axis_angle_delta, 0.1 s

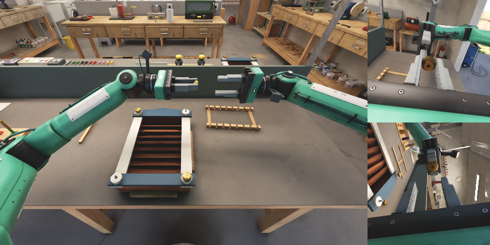R 589 -122 275, 1 100 -1, -1 1 100, 44. L 581 -33 287, -1 -100 1, -100 1 0, 24. Base. Head 0 44. Camera 138 -1 543, 72 0 -70, 0 -100 0

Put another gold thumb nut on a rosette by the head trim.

right position: -0.2 1.2 0.3
left position: 0.0 0.0 0.0; gripper: 0.0
base: 0.0 0.0 0.0
